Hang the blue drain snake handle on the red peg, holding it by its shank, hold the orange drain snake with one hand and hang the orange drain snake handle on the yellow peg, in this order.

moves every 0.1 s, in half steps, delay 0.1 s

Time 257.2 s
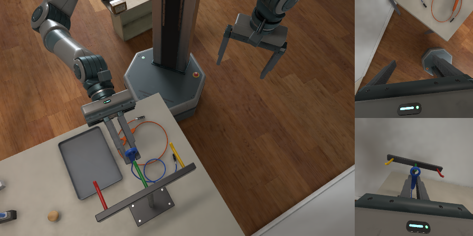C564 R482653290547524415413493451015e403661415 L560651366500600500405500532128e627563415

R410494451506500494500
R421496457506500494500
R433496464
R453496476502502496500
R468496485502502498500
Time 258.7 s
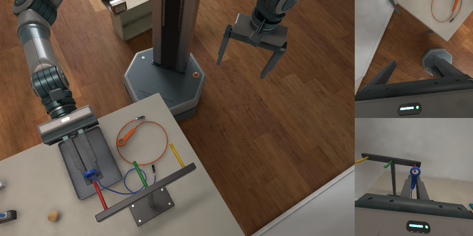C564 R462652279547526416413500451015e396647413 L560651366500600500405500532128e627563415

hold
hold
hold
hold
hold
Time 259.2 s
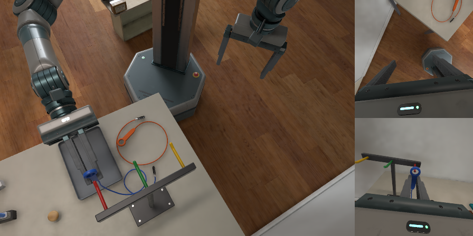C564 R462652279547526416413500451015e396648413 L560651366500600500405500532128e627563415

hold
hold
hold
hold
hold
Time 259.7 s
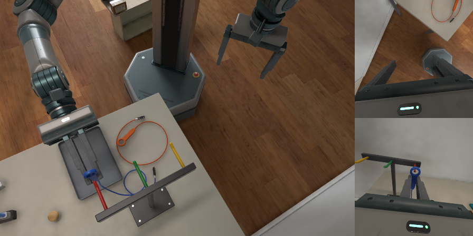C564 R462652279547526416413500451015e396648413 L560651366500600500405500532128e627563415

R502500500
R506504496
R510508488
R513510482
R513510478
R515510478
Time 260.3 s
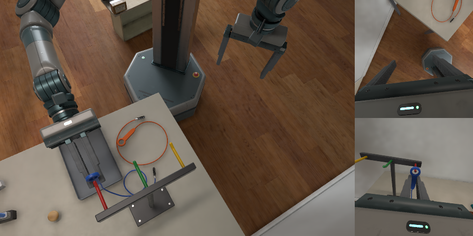C564 R463654276548526416413500451015e399647412 L560651366500600500405500532128e627563415

R515508478
R513506476
R515502474
R515500474
R515500476
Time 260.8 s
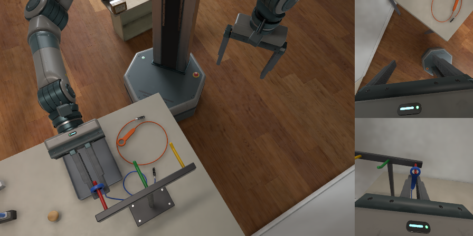C564 R467656271548526416413500450015e408646408 L560651366500600500405500532128e627563415

R515502480
R508504486
R506504492
hold
hold
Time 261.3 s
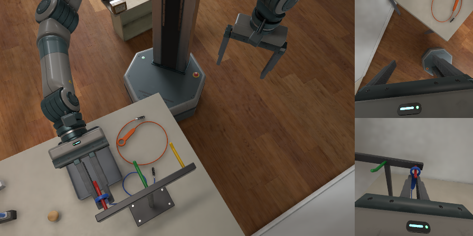C564 R469657266548526416413500451015e416645405 L560651366500600500405500532128e627563415

hold
hold
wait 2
R498496508
hold
hold
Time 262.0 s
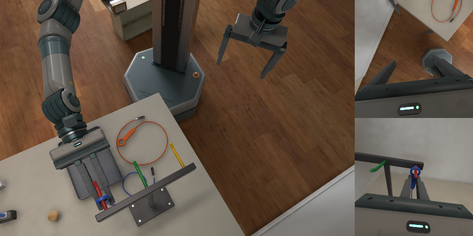C564 R470658265547526416413500451015e417645405 L560651366500600500405500532128e627563415

hold
hold
R500496506500500500540
R500496506500500500540
R500496506500500500540
R498496506500500500521
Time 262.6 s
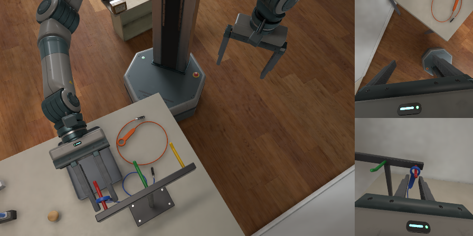C564 R470658265547526416413500451049e416645405 L560651366500600500405500532128e627563415

hold
hold
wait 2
R496494510
R491492518
R483488533
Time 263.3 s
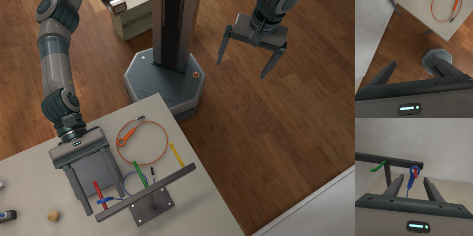C564 R469657266548526416413500451070e416645405 L560651366500600500405500532128e627563415

R476484549
R468482563500500498500
R466482573504500498500
R473494575514500494500
R484508573528502493500
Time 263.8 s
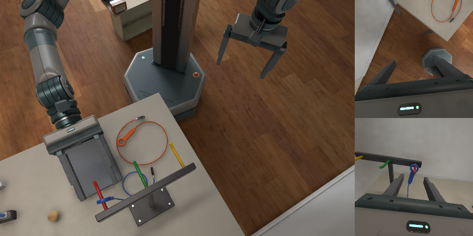C564 R464655275547526416413500451070e401646411 L560651366500600500405500532128e627563415

R496528570544502487500
R504540566555504486500
R508550566563508484500
R510556566565512486500
R510558568566514488500
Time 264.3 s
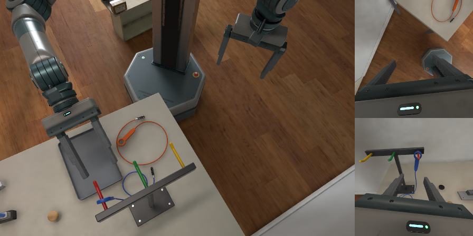C564 R463661289548547425412522458070e393644414 L560651366500600500405500532128e627563415

R510558568564516490500
R508562568564518494500
R508564568564522496500
R506564568564524498500
R506566568562526500500
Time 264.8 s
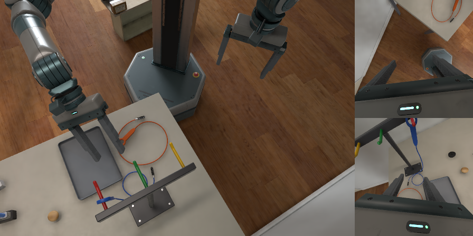C564 R465674303544574449411542485070e396639412 L560651366500600500405500532128e627563415

R506568570562528504500
R506568570560528508500
R506570570560530510500
R506572570558532512500
R504574570557532516500
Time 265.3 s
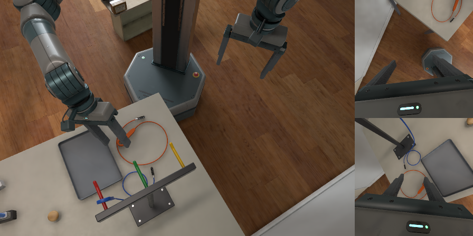C564 R466689317534592479411539523070e405637407 L560651366500600500405500532128e627563415

R504574570555532518500
R504572568551532520500
R504568562547530522500
R502554550535524517500
R501536536526516513500
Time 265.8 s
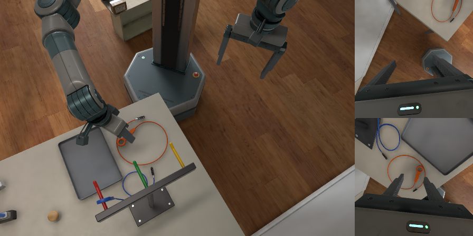C564 R467706331521597510417512555070e421639403 L560651366500600500405500532128e627563415

R499518522
R500506512506504504500
R498500506
hold
hold
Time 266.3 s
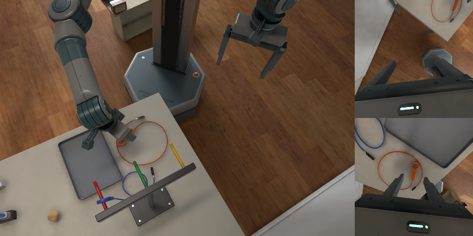C564 R467711335516597520421500562070e428640402 L560651366500600500405500532128e627563415

hold
hold
R500498502
hold
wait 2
R500506506500500500460
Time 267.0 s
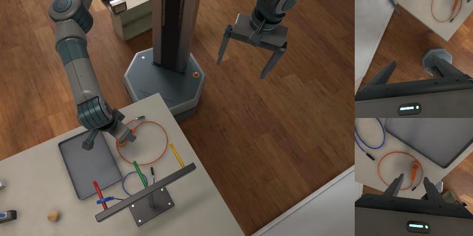C564 R468711335516597520421500562070e429640402 L560651366500600500405500532128e627563415

R502514508
R506530512
R508542512
R508544512
R506538512500502500500
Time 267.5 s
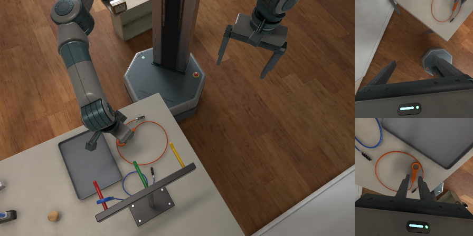C564 R469717336516597520421500562030e429643402 L560651366500600500405500532128e627563415

R504528510
R502518508
hold
hold
hold
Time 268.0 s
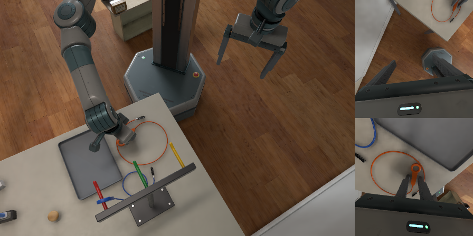C564 R469722337516597520422500563030e430646403 L560651366500600500405500532128e627563415

R498500504500500500470 L500498502500500500460
L500498502500500500460
L500498504500500500460
L498498504500500500464
hold
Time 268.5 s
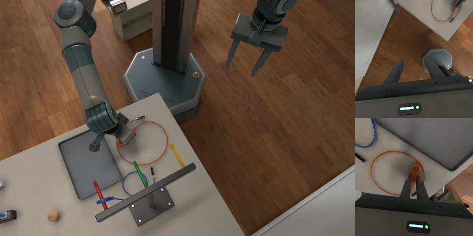C564 R469722337516597520422500563015e430646403 L560651366500600500405500532057e627563415

hold
R498496506
R498488508
R496474512498498500500
R496454514496498498500
R502432510488494494500
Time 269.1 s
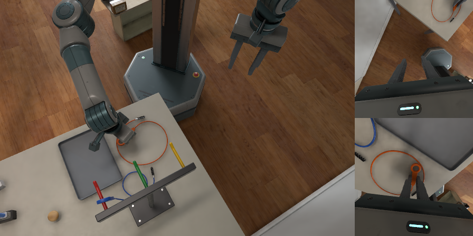C564 R469720337516597520422500562015e428646403 L560651366500600500405500532052e627563415

R512412500476488485500
R524396489463480479500
R535384481453472474500
R543380475447470474500
R547380472443468476500
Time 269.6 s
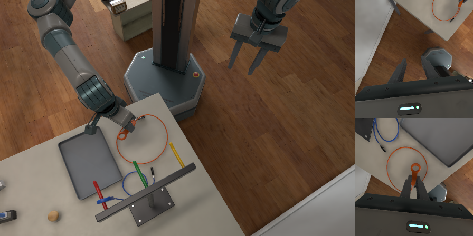C564 R472703336524597503417519552015e410641406 L560651366500600500405500532052e627563415

R547384470441470478500 L504500496498500506500
R547386468437470482500 L511504484493500520500
R547390468437472484500 L517510469489502538500
R549394468434474488500 L524516455484504552500
R549398466434476490500 L522522445480506557500
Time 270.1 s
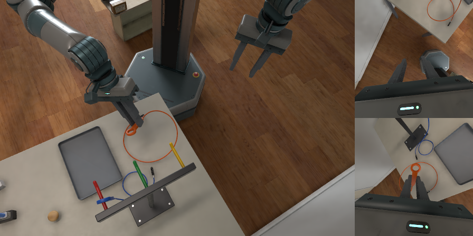C564 R482678329541586469413547517015e398637410 L561652364490600498406492533052e634570417

R547402466432478494500 L514526440476506559500
R545406463430480496500 L500530436470508557500
R543408463430484498500 L486534434466508557500
R545412463430486502500 L474536429462508555500
R547416464430490504500 L462538427460510553500
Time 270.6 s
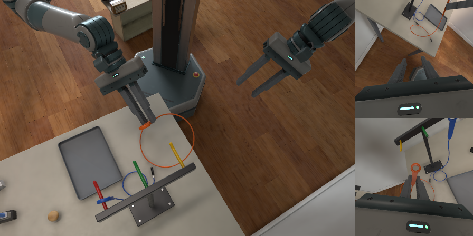C564 R493658321551561439415549478015e394639413 L563658351449584483419460542052e653614425

R545430467436492504500 L450538428460508547500e498590508
R537448473446496504500 L442534434463508539500e492548494
R529466477456498503500 L438530440465506533500
R523490479468498503500 L426526443465506529500
R519516479480498501500 L410530443463506527500
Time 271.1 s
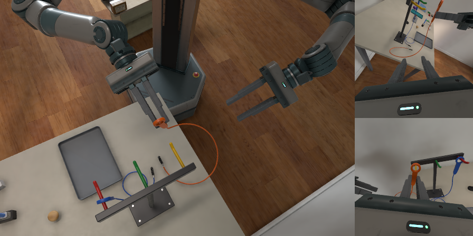C564 R502644314553532422416531456015e398646412 L553666335423556468438449560052e653636426

R515538478490500502500e526536499 L392526442461506525500
R511548482e522534501 L382522446461506521500
R508540488e518526501 L385514456465506515500
R504528492e514518500 L401508469472504511500
R502514498e510512500 L433504482482502507500
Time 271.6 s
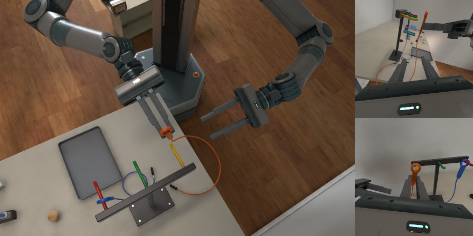C564 R505651309553526419416526453015e402653412 L532672323413532461451458576052e638667417

Re506506500 L464500493490502504500
R500500502
hold
hold
hold
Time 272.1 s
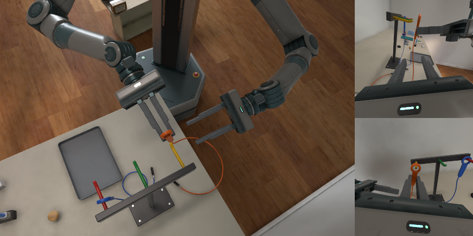C564 R506653308553526419416526453015e403655412 L523673320412526461453463580052e632675414

hold
hold
L498494504
hold
hold
hold
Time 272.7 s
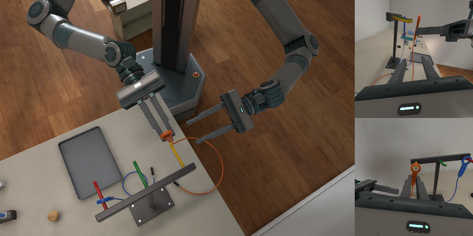C564 R506653308553526419416526453015e403655412 L523673320412526460453463580052e632674414

L496498502500500496500
L492498500500500492500
L480498493501502484500
L472498487501504474500
R498498504 L463496481501506466500
L459498477503506460500
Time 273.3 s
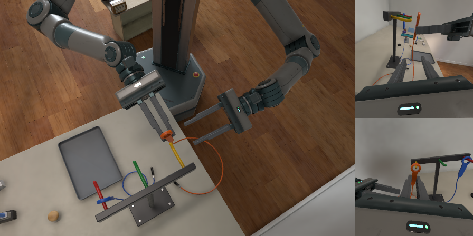C564 R506653308553526419416526453015e403655412 L520673319414533461451466580052e630671409

L457500475503506462500
L457504475501504466500
L457510479501502474500
L459516483501502482500
L462520485
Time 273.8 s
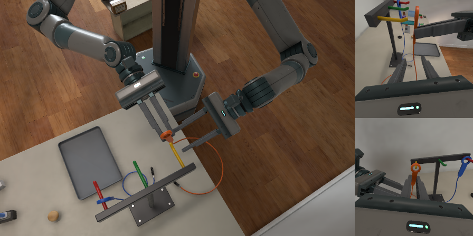C564 R506653308553526419416526453015e403655412 L512674313423554465447478582052e619666394

L468520487
L474516491
L484510495
L490502500
hold
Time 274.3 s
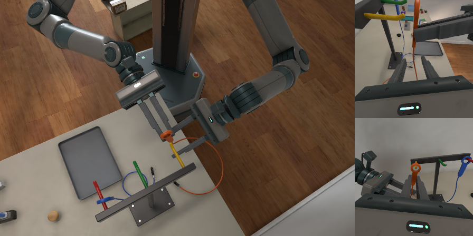C564 R506653308553526419416526453015e403655412 L505678310426558466447480582052e613667390

hold
hold
L498498502500500500460
L498498502500500500460
L500498504500500500469
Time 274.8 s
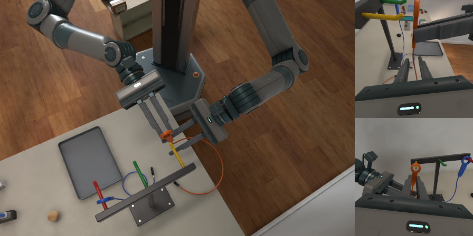C564 R506653308553526419416526453015e403655412 L505678310426557466447480582016e612668389

hold
hold
hold
L498498502
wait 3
R502498500 L502498500
R504502496 L504502496
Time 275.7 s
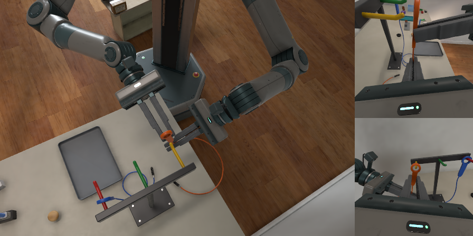C564 R506653308553526419416526453015e403655412 L505678310426557466447480582003e612668389

R508506488 L508506488
R513510482 L513510480
R515510476 L515512476
R515510474e524492489 L515510474
R515508474 L515508474
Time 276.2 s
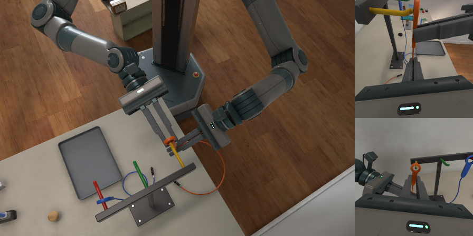C564 R508656304553526419416526453015e407655411 L507681306425557466447479582003e612668389

R515506474 L515506474
R515504474 L517504473
R515502472 L517502471
R515500472 L517502471
R513502474 L515502474
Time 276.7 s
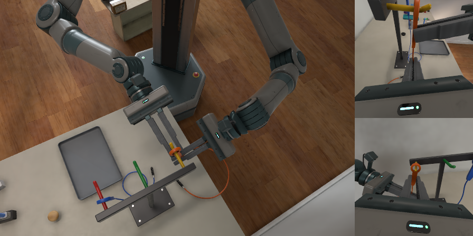C564 R512657298553526419416526453015e412653409 L511682300425557466447479582003e610668388

R511504482 L511504480
R506504490 L506506488
R502502498498500498500
hold
hold
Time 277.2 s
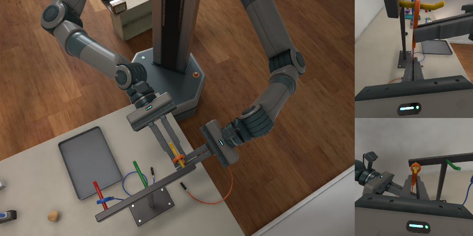C564 R514659294553525419416526453015e417652407 L513684296425557466447480582003e609668387

hold
R500498502500500500500
R500498502500500500540
R500496502500500500540
R498498504500500500540
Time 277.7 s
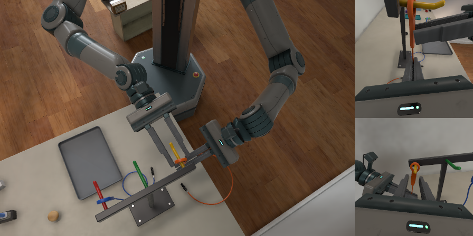C564 R514659294553525419416526452051e417653407 L513684296426558466447480582003e609668387

R498498504500500500525
hold
R496496508
R492494514
R483490527
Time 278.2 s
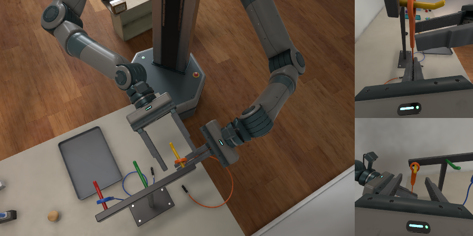C564 R514659294553525419416526452080e417653407 L513684296426557466447480582003e609668387

R473484543e460504513
R462480559e443506520
R454474570e431506526 L498500504
R451476574e433508528
R456476571 L500502502
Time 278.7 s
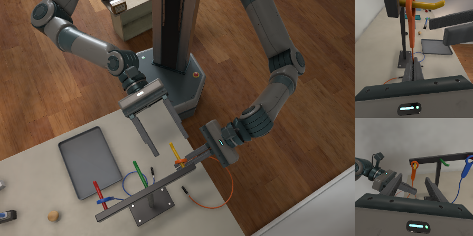C564 R507655304553525419416526453080e407655411 L513684296425557466447480582003e609668387

R464482557
R475486541
R485492526
hold
hold
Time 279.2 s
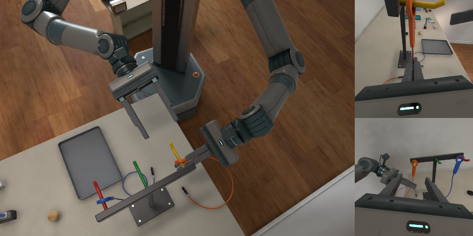C564 R501652314553525419416526453080e397656416 L513684296425557466447480582003e609668387

hold
L498500504500500500540
L498500504500500500540
L498500504500500500540
L498496504498500500534
hold
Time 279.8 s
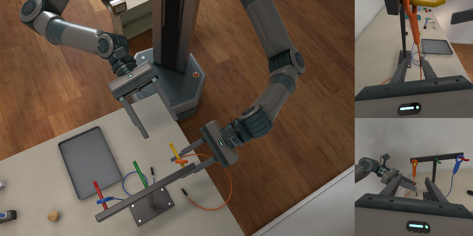C564 R500652314553525419416526452080e397656416 L513685296425557466447479582046e609668387

L500496502
L502496502
L506492504
L514486510
L527474517
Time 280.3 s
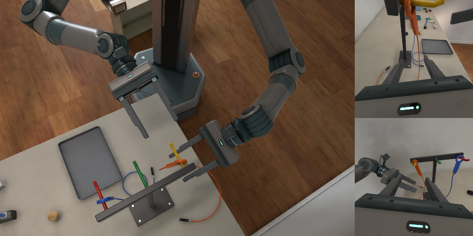C564 R500652314553525419416526452080e397656416 L513684296425557466447480582070e609668388

L543462523
L557450530
L565446532
L563448532
L555454530
